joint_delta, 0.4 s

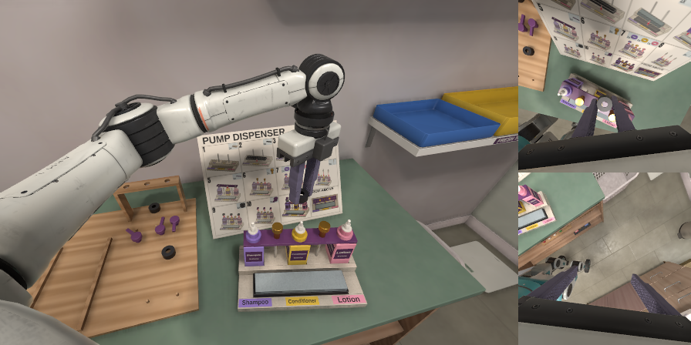R joints 16 116 11 112 -55 104 -155, 297 -412 387, 0 0 -100, 0 -100 0, 128. L joints 87 22 -75 77 84 -103 118, 531 116 219, 0 0 -100, 90 -44 0, 33. Torso joints 396. Base. Head 26 38. Camera 148 38 578, 71 34 -62, 44 -90 0

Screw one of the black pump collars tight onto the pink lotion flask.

R496508508492508504496500 L517334476361488525564485 T494 B500500500
